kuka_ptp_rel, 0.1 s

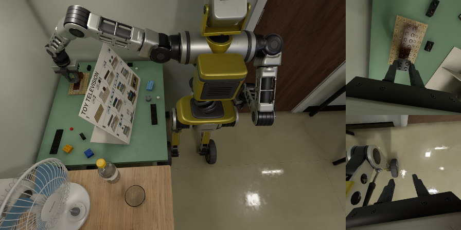R joints -50 0 12 118 10 -69 -21, 89 -280 598, 0 0 -100, 18 -98 0, 48. L joints -3 115 -67 75 -27 44 -58, 160 691 841, -1 0 -100, 3 -100 0, 31. Torso joints 382. Base. Camera -579 238 1677, 51 -7 -86, -7 -100 4

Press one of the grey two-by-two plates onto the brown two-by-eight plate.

L: PTP_REL {A1 -0.52, A2 -1.22, A3 0.63, A4 -0.74, A5 -0.72, A6 -0.24, A7 -0.02}
L: GRIP(20.8)
